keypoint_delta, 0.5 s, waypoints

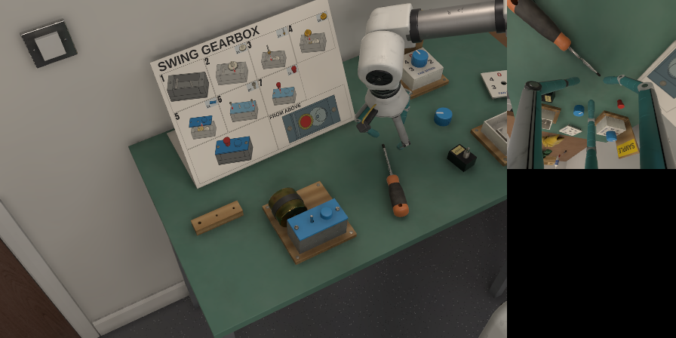R 239 990 846, 21 95 22, -35 -14 92, 55, tips 0 -34 199, 30 17 200, -30 17 200. Base. Camera 1055, -6 79 61, 100 7 0

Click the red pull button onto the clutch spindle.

R523496666398501440513521448t500500500i500500500m500500500 B500500500
